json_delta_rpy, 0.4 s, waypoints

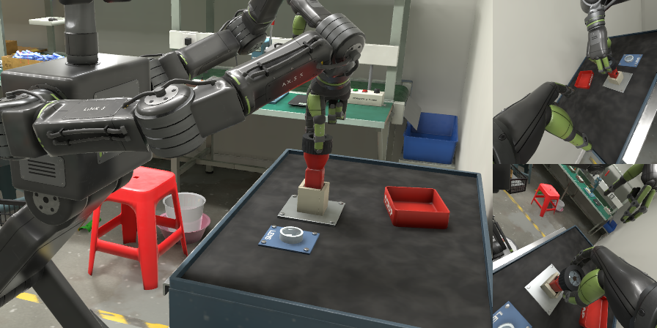R 507 32 145, 1 -1 -100, -33 94 -1, 51, tips 14 12 124, 24 78 126, 6 79 125, -10 43 56, -22 42 51. L 434 245 255, 3 -1 -100, -88 47 -3, 96, tips 15 12 123, 23 -106 124, 6 -106 125, -10 -40 66, -21 -39 60. Base. Camera 747 -983 458, -33 88 -33, 93 36 3

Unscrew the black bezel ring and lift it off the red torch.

{"right": {"position": {"x": 1.9, "y": -1.4, "z": -1.5}, "rotation": {"roll": 0.2, "pitch": -0.4, "yaw": -35.5}, "grip": 0.66, "thumb": {"thumb_x": -0.1, "thumb_y": -5.5, "thumb_z": 0.0}, "index": {"index_x": -0.1, "index_y": 7.9, "index_z": -0.7}, "middle": {"middle_x": 0.0, "middle_y": 7.3, "middle_z": 0.0}, "ring": {"ring_x": 0.0, "ring_y": -2.6, "ring_z": 4.2}, "little": {"little_x": 0.0, "little_y": -1.6, "little_z": 3.6}}, "left": {"position": {"x": 0.1, "y": -0.1, "z": -0.1}, "thumb": {"thumb_x": -0.1, "thumb_y": -0.3, "thumb_z": 0.1}, "index": {"index_x": -0.1, "index_y": -0.1, "index_z": 0.0}, "middle": {"middle_x": 0.1, "middle_y": 0.0, "middle_z": 0.0}, "ring": {"ring_x": -0.2, "ring_y": 0.7, "ring_z": 0.0}, "little": {"little_x": 0.3, "little_y": -0.1, "little_z": -0.1}}, "base": {"forward": 0.1, "left": -0.5, "turn_left": 0.0}}
